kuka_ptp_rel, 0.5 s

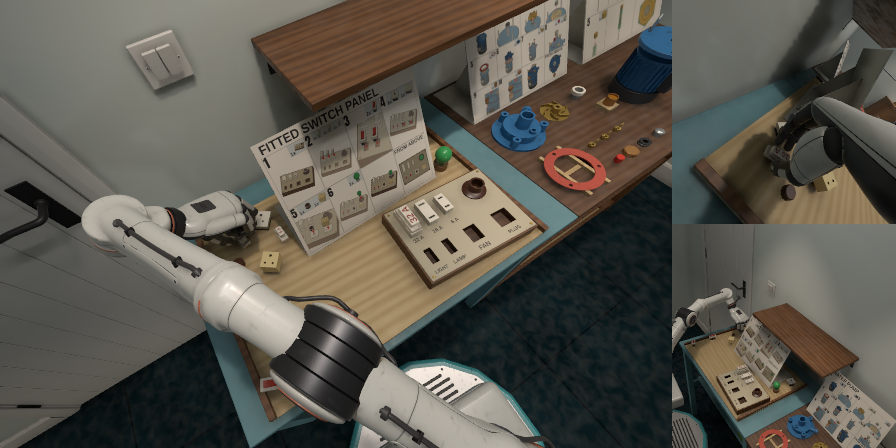R joints -32 53 48 -74 108 71, 741 251 52, 2 -5 -100, 35 -94 5, 27, tips 21 42 177, 34 90 178, 9 90 178, -14 57 93, -30 55 84. Torso joints 370. Base. Camera 262 146 701, 49 -17 -85, -46 -89 -9

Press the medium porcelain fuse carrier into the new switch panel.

PTP_REL {A1 0.01, A2 0.08, A3 0.16, A4 0.12, A5 -0.26, A6 0.27}
GRIP(17.0)
SET_thumb({thumb_x -0.1, thumb_y 7.0, thumb_z 0.0})
SET_index({index_x 0.0, index_y -4.4, index_z 0.0})
SET_middle({middle_x -0.5, middle_y -4.7, middle_z 0.0})
